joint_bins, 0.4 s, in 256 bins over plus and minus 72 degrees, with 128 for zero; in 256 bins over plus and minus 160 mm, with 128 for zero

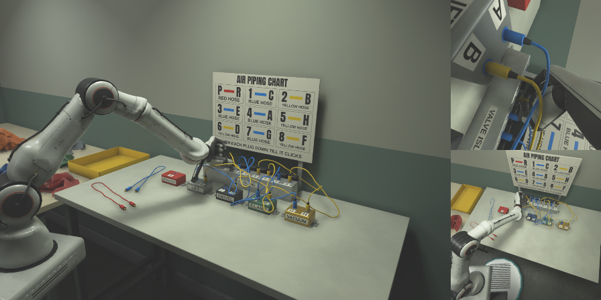R joints 36 38 92 -40 -37 -30, 784 -444 99, 58 -72 -37, 78 63 1, 0, tips 26 52 154, 26 79 157, 10 65 89, -14 62 79, -31 59 72. Torso joints 471. Base. Camera -599 -744 596, 93 22 -30, 24 -97 1

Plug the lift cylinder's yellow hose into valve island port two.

128 128 128 128 128 128 1 128 130 126 128 126 126 128 128 128 128 128 128 128 128 128 128 128 128 128
